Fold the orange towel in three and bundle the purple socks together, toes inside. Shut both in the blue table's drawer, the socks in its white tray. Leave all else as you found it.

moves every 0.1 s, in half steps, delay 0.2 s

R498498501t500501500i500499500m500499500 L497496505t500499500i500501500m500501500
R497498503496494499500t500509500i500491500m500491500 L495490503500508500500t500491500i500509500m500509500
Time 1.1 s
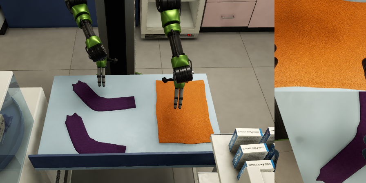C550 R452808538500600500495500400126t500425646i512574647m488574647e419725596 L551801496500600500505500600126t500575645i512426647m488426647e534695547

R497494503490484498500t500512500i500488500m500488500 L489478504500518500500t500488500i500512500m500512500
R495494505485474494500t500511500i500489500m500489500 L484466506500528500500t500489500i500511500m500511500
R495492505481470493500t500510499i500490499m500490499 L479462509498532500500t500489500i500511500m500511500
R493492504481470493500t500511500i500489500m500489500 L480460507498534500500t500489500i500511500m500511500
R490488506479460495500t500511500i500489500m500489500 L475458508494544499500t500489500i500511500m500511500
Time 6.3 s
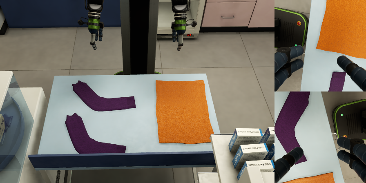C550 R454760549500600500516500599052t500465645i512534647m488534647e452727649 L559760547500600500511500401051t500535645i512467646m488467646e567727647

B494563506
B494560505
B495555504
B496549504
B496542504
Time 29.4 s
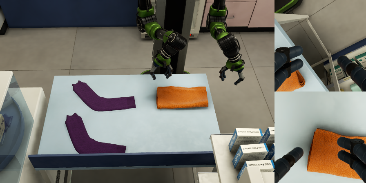C550 R532803530500600497596501528052t500465646i512534647m488535647e513773611 L625802523500600501583500444052t500536646i512466646m488466646e615774615

hold
L498500501
hold
hold
hold
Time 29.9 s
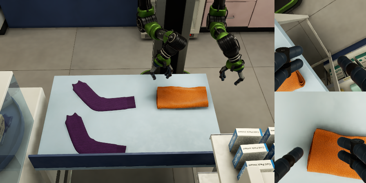C550 R532803530500600498596501528052t500465646i512534647m488535647e513773610 L624803523500600501583500444052t500536646i512466646m488466646e615774615

B500499499
B503494491
B507485477
B512474460
B516465447
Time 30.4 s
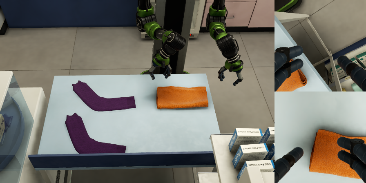C550 R523802530499600497597502524052t500465646i512534647m488535647e509773611 L616803519500600500580501440052t500536646i512466646m488466646e611774612

B519458437
B519454432
B519455432
L504496506 B518459437
B515465446
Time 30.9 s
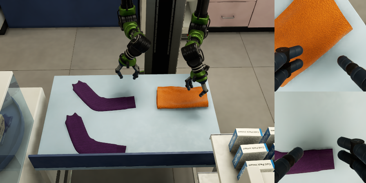C550 R476803532499600498600501502052t500465646i512534647m488535647e480773615 L564803501501600501565500424052t500536646i512466646m488466646e579774593

B511473459
B507483474
B505494489
B509500493
B520501488
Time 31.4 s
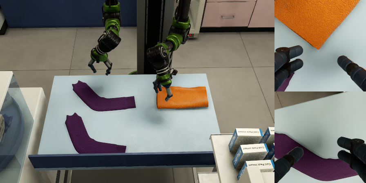C550 R449803539499600498599500489052t500465646i512534647m488535647e464773621 L532802497501600500555500416052t500536646i512466646m488466646e559774585

B533500480
B543499473
B548498469
B549498469
B546499471
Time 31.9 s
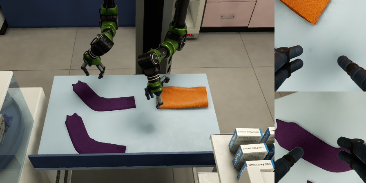C550 R432803527499600498598501480052t500465646i512534647m488535647e455773608 L511803477501600501547500412052t500536646i512466646m488466646e547774566

B539499475
B529500481
B516500489
hold
hold
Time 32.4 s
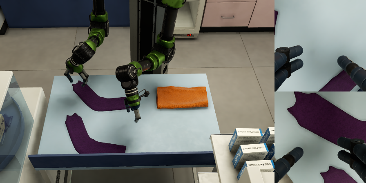C550 R418803519499600498596501473052t500465646i512534647m488535647e446773598 L493803464501600501540500408052t500536646i512466646m488466646e534774548

hold
hold
hold
hold
hold
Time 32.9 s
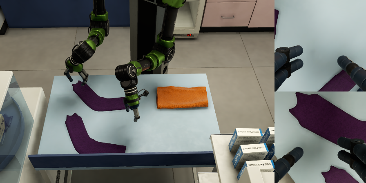C550 R419803519499600498596501473052t500465646i512534647m488535647e446773597 L494803465501600501540500408052t500536646i512466646m488466646e534774547

hold
hold
hold
hold
hold
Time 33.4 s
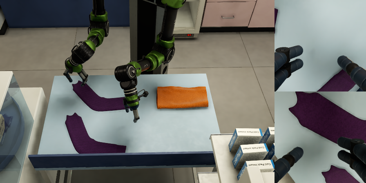C550 R419803519499600498596501473052t500465646i512534647m488535647e446773597 L494803465501600500540500408052t500536646i512466646m488466646e534774547

R497510472498510501500 L492510471500486500500
R495522441494518502500 L485522444500472500500
R492530417494526502500 L479530421498460501500
R491534407496530499500 L476534413498456501500
R491534407497532497500 L476534411498456501500
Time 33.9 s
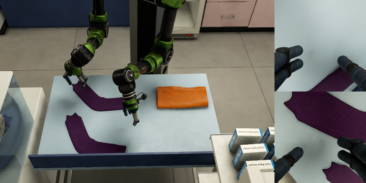C550 R418806511498600496594501465052t500465646i512534647m488535647e445771590 L492806457500600501552500414052t500536646i512466646m488466646e529773540

R492534409497534497500 L476534413498456501500
R492536411499536498500 L477534415498458501500
R492538411503538497500 L478536417498458501500
R491542411505538497500 L478542417498458501500
R492542417505536497500 L479544421498460501500
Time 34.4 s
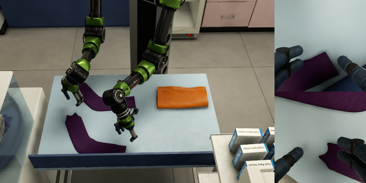C550 R415815489499600498580499440052t500465646i512534647m488535647e442762568 L485815436500600500578500438052t500536646i512466646m488466646e519765522

R493532444503526497500 L487532445498472501500
R497516474 L495516474
L499502496
hold
R502496506500500500500 L499496504500500500500
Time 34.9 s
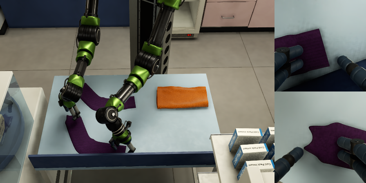C550 R414820479500600500571500429052t500465646i512534647m488535647e439749552 L483820427500600500587500451052t500536646i512466646m488466646e513756510

hold
hold
hold
R499514502t500505500i500495500m500495500 L496512501t500495500i500505500m500505500
R497528505500502500500 L492526502500502500500
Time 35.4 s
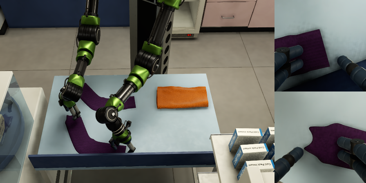C550 R414820479500600500571500429052t500465646i512534647m488534647e439749552 L483821427500600500587500451052t500535646i512466646m488466646e512756510

R497536505t500505500i500495500m500495500 L490532503t500495500
R499530502t500505500i500495500m500495500 L490528503t500495500i500505500m500505500
R501520502t500505500i500495500m500495500 L495520503t500495500m500505500
R502510501t500505500i500495500m500495500 L495510505t500495500i500504500m500505500
R504504501t500505500i500495500m500495500 L497504505t500495500i500504500m500505500
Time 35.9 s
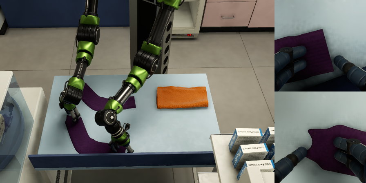C550 R414826479500600500570500429036t500473646i512526647m488527647e438747550 L481827427500600500587500450037t500527646i512473646m488474646e511754508

R504504501t500505500i500495500m500495500 L495502505t500495500i500504500
R504504499501500502500t500505500i500495500m500495500 L495502505t500495500i500504500m500504500
Rt500505500i500495500m500495500 L495502505t500495500i500504501m500504501
R502502501t500505500i500496500m500496500 L495500505t500495500i500504501m500504501
R502502501t500505500i500496501m500496501 L495500505t500495500i500504500m500504500
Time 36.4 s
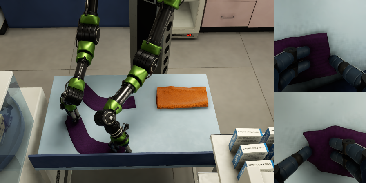C550 R415827478500600500570500429024t500480646i512520646m488521646e439746548 L480827428500600500587500450025t500521646i512477646m488479646e510754508

R504502501t500505500i500496501m500496501 L495502505t500495500i500505500m500505500
R504502501t500505500i500496500m500496500 L495502505t500495500i500505500m500505500
R504504501t500505500i500495500m500495500 L495502505t500495500i500505500m500505500
R502504501t500505500i500495500m500495500 L495502505t500494500i500505500m500505500
R502504501t500505500m500495500 L495502505t500494500i500505500m500505500
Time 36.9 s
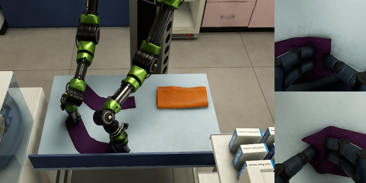C550 R416827478500600500570500429011t500487646i512515646m488516646e439744547 L479827428500600500587500450012t500513646i512484646m488485647e510754509

R502502501t500505500i500496500m500495500 L495502505t500494500i500504500m500505500
R502502501t500506500i500496501 Lt500494500i500504500m500505500
Rt500506500i500496501m500496501 Lt500494499i500504500m500505500
R501504504t500506499i500496500m500496500 Lt500495499i500504500m500505500
Rt500502499i500494500m500495500 Li500505500m500505500
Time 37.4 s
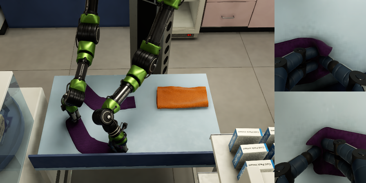C550 R416826477500600500570500429000t500493647i512509647m488510647e439743546 L478827429500600500587500450000t500506646i512489646m488490647e509754509

Ri500498499m500493499 L501502502t500498499i500505500m500501500
Rt500510496i500495498m500494498 Li500506500
Rt500521490i500488494m500487494 Li500502499m500502499
Rt500529483i500480490m500481490 Lt500487494i500508496m500510496
Rt500529481i500479489m500479489 Lt500478487i500515492m500517492
Lt500472482i500521489m500522489
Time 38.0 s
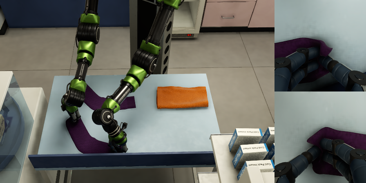C550 R417827477500600500570500429000t500495646i512507646m488508646e439743545 L478826429500600500587500450000t500506646i512492647m488492647e509754509

L501502504m500522489
R500496506 L501494504
R498476507500496500500 L502474506500496500500
R497454511499490498500 L503452510499492502500
R495434520498486499500 L503434520498488507500
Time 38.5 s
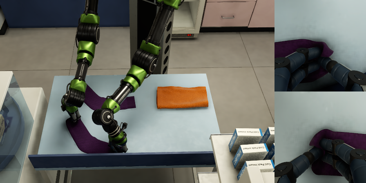C550 R416826477500600500570500429000t500496646i512507646m488507646e439744546 L478826429500600500587500451000t500504645i512493646m488493646e510754509

R494426531493484498500 L504424536499488511500
R491420542485480498500 L504420555498486517500
R487422553481476497500 L504422569499486521500
R486428562479474499500 L505430581501486520500
R484442571482476501500 L505442594500488516500
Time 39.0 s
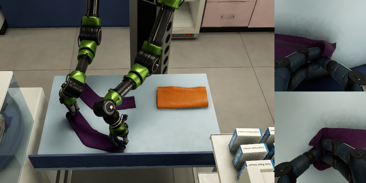C550 R415812481501600494578495437000t500496646i512507646m488507646e440757562 L479812435492600499590506458000t500504645i512493646m488494646e515761517

R484460579488480503500 L503460609497492513500
R482476586495484503500 L504478623492498510500
R481488590499488502500 L504488631488502509500
R479494591501492502500 L504494636484504509500
R481496590502492501500 L504496636484504510500
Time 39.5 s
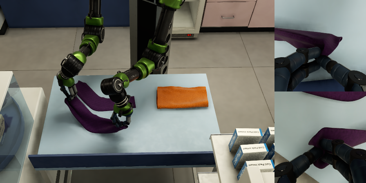C550 R412802498502599484587491452000t500496646i512507646m488507646e441768581 L480802459480598494591516463000t500503645i512493646m488494646e524771536

R483498590505494503500 L506500631486504510500
R488506586506496500500 L510508620491502511500
R497518580506498498500 L512520606
R505534573507502496500 L516534589503498503500
R513548565509504495500 L520546573508496500500
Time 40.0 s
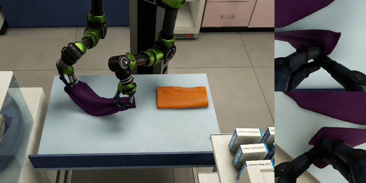C550 R409803517502599487589492455000t500496646i512507646m488507646e443773596 L481803486473595484589518459000t500503645i512493646m488495646e540775557

R518556557509506495500 L521554561512494499500
R520558551509506495500 L520558551514494496500
R518558543 L518560543514494496500
R516558537 L514558538511492495500
R512558530502502499500 L512558530511492493500
